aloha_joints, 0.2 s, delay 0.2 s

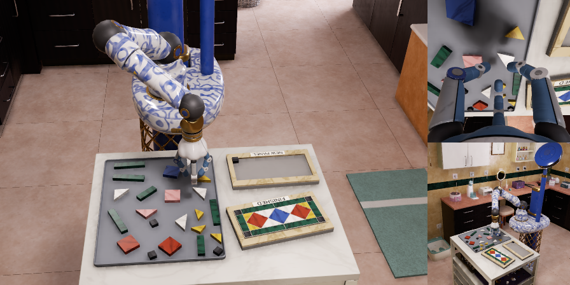R joints -141 -58 -110 108 -61 64 -5, 501 75 901, 0 1 -100, 49 87 1, 35, tips 0 -25 147, 22 13 146, -22 13 147. Torso joints 547. Base. Camera 1767 32 2001, -79 6 -61, 7 100 1
[-2.455, -1.006, -1.915, 1.877, -1.073, 1.115, -0.085, 0.25, 0.000, -0.025, 0.147, 0.022, 0.013, 0.146, -0.022, 0.013, 0.147, 0.547, 0.000, 0.000, 0.000]

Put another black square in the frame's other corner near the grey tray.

[-2.450, -1.173, -1.969, 1.485, -1.116, 1.238, -0.569, 0.25, 0.000, -0.025, 0.147, 0.022, 0.013, 0.146, -0.023, 0.013, 0.147, 0.547, 0.000, 0.000, 0.000]
